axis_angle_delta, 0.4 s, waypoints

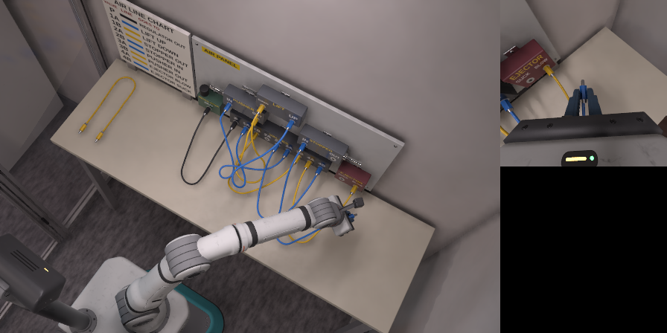R 604 -412 1013, 45 -34 -82, -59 -81 0, 13. Base. Camera 12 -357 2536, 35 17 -92, 53 -85 4

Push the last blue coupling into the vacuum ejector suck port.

position: 5.3 5.9 -1.2; rotation: 0.02 -0.01 1.00 26.7; gripper: 0.0
base: 0.0 0.0 0.0
